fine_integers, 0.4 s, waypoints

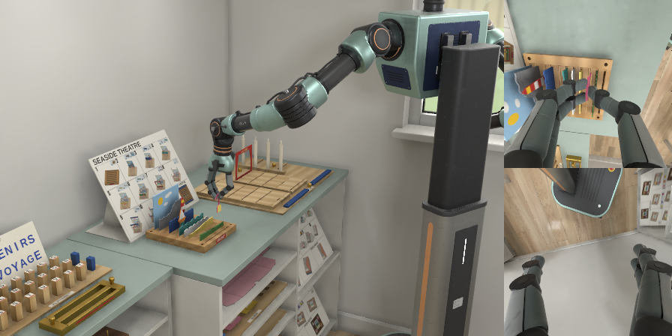R 94 -254 70, 0 0 -100, 94 34 0, 126, tips 0 -75 146, 12 74 147, -12 74 147. L 365 595 135, 9 5 -100, -87 -48 -10, 0, tips 0 6 144, 12 -7 146, -12 -7 146. Base. Camera -1312 1539 882, 80 -51 -32, -54 -84 0
9413,-25412,6988,18026,25725,10,12610,0,-7493,14557,1151,7367,14672,-1152,7367,14673,36510,59474,13528,-26327,15485,-766,0,0,614,14449,1152,-718,14615,-1152,-731,14597,0,0,0

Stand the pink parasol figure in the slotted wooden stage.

9426,-25411,6987,17997,25755,12,12610,0,-7487,14559,1151,7360,14675,-1152,7360,14675,34501,64397,10402,-26253,15557,-819,0,0,-2244,12450,1152,1664,13247,-1151,1646,13240,-5,-1,11
